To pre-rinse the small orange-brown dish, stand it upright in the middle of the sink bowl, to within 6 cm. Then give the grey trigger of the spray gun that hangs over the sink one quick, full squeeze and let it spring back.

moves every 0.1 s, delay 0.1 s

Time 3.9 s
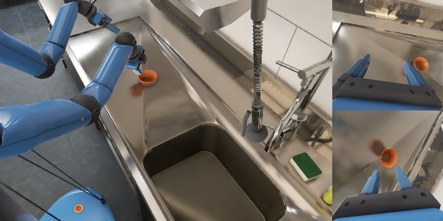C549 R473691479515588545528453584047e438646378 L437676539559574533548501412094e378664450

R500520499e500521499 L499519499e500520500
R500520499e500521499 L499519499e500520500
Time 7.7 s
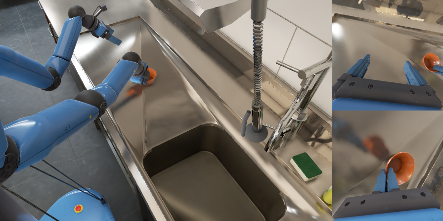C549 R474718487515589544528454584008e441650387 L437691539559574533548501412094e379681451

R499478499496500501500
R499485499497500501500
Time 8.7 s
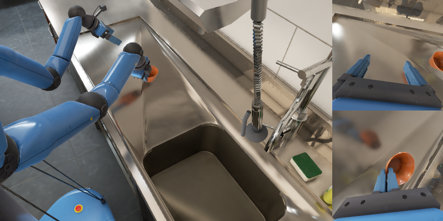C549 R477709481514592536535461586008e442651386 L437691539559574533548501412094e379681451

R520500458498515501500
R523500453498516502500
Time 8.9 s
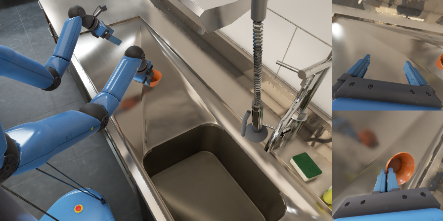C549 R481709473516593533543463582008e442659381 L437691539559574533548501412094e379681451

R524500451498516502500
R524499450498517501500
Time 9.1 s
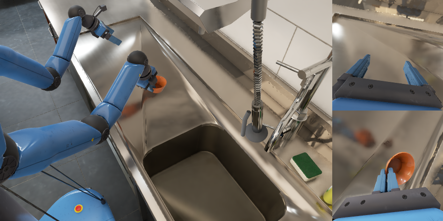C549 R486709463518594530554465577008e443666374 L437691539559574533548501412094e379681451

R525499450498517500500
R525500450498517500500
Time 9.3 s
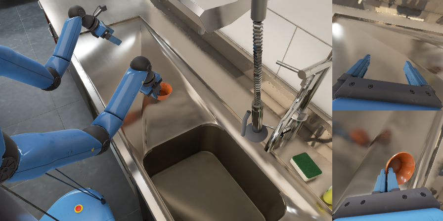C549 R490709454521594527561466571008e443671368 L437691539559574533548501412094e379681451

R525500450498518500500
R524500450499518499500
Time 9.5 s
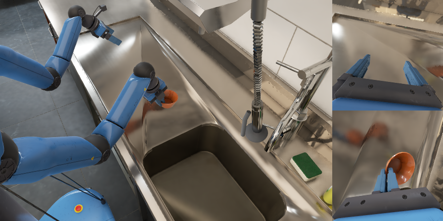C549 R496709441524594522572467561008e444675362 L437691539559574533548501412094e379681451

R524499450499517499500
R524499449499517499500
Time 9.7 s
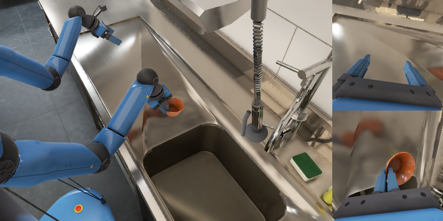C549 R501709429528594518579467551008e444679357 L437691539559574533548501412094e379681451

R525499450500517498500
R525500450500517498500
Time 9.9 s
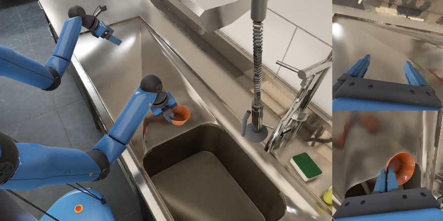C549 R507709418531594514585466541008e444682351 L437691539559574533548501412094e379681451

R525500450500517498500
R524500451500517498500
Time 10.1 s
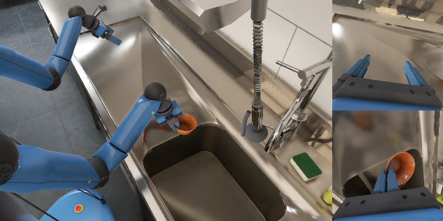C549 R512709407533594511589465529008e444684346 L437691539559574533548501412094e379681451

R523502452500517497500
R523507455500517497500
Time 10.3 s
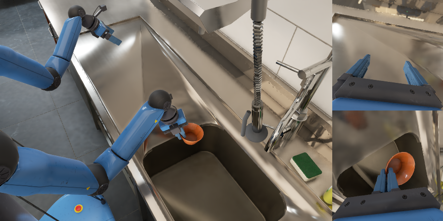C549 R517709396536593506592464517008e445686342 L437691539559574533548501412094e379681451

R522514458501517498500
R521521462501517499500
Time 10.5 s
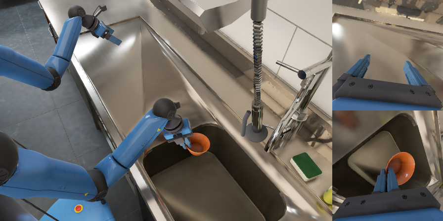C549 R522711387538593502592462505008e444687338 L437690539559574533548501412094e379681451

R519528466500517499500
R518534471500517499500
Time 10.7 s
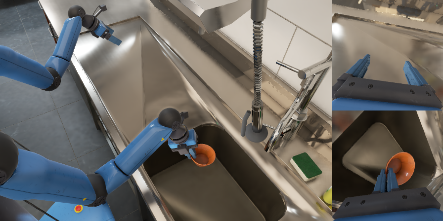C549 R527717378538592498592462492008e444688334 L437690539559574533548501412094e379681451

R516539475500516499500
R513542479500513499500
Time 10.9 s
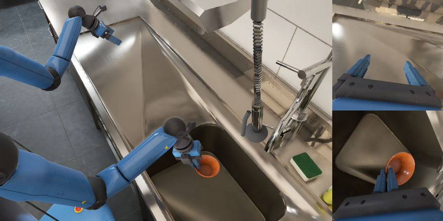C549 R530722374538592494591462483008e445688332 L437690539559574533548501412094e379681451

R509543484500510499500
R506545489500507499500
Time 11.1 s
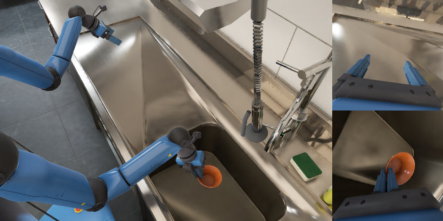C549 R534734368537592489588461472008e445688331 L437691539559574533548501412094e379681451

R504546494500504499500
R501546498
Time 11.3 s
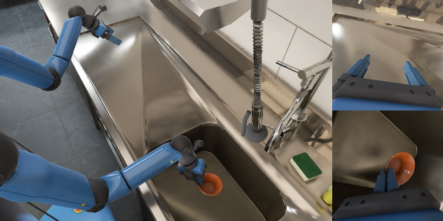C549 R535745366537592487586461468008e445688331 L437690539559574533548501412094e379681451

R500544501
R499542502
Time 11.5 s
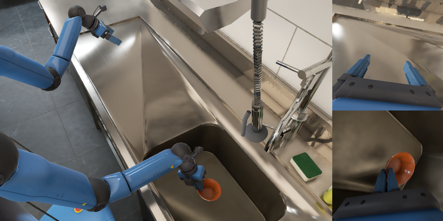C549 R535755365537592487586461467008e446688331 L437690539559574533548501412094e379681451

R499540501
R499536501
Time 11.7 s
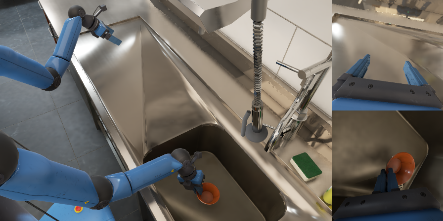C549 R535764365537592487586461467008e448687332 L437691539559574533548501412094e379682451

R500530502
R500523501
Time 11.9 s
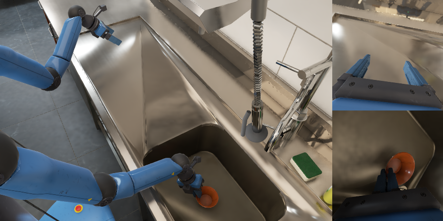C549 R535771365537592487586461467008e451686334 L437691539559574533548501412094e379682451

R499518501
R499512500
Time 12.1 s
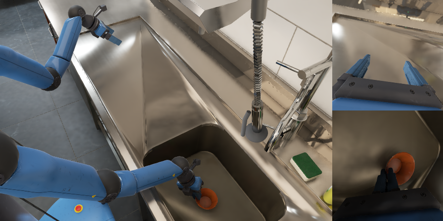C549 R535777365537592487586461468008e454684336 L437691539559574533548501412094e379682451

R500507500
R500504500
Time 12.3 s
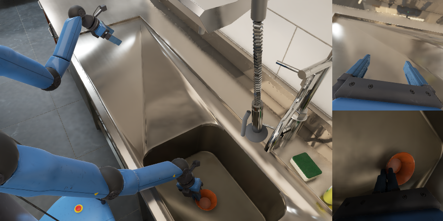C549 R535780365537592487586461468008e456682337 L437691539559574533548501412094e379682451

R499503500
hold
